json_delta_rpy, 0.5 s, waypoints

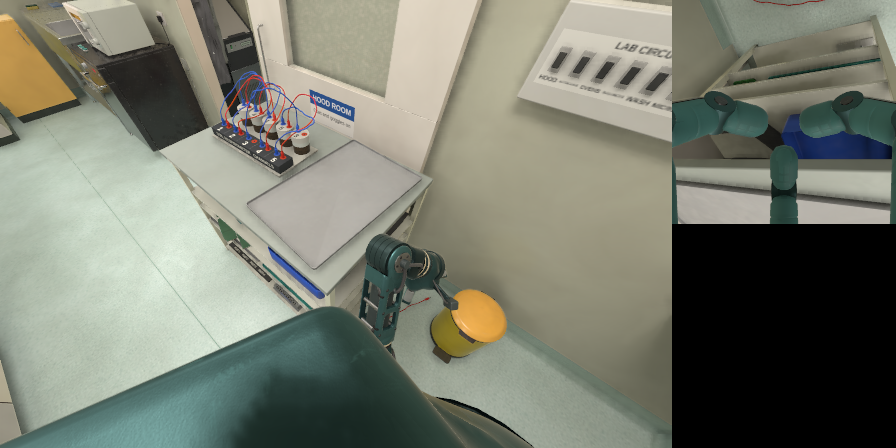R 362 249 960, 24 14 -96, -91 39 -17, 24, tips 0 -20 137, 17 10 136, -17 10 136. Base. Head 66 52. Camera 61 69 1557, 25 57 -78, 91 -41 0

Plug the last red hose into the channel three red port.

{"arm": {"position": {"x": 0.5, "y": -0.3, "z": 0.2}, "thumb": {"thumb_x": 0.0, "thumb_y": -0.5, "thumb_z": -0.4}, "index": {"index_x": 0.1, "index_y": 0.3, "index_z": 0.2}, "middle": {"middle_x": -0.6, "middle_y": 0.6, "middle_z": 0.3}}, "base": {"forward": 30.8, "left": 4.3, "turn_left": 16.7}}
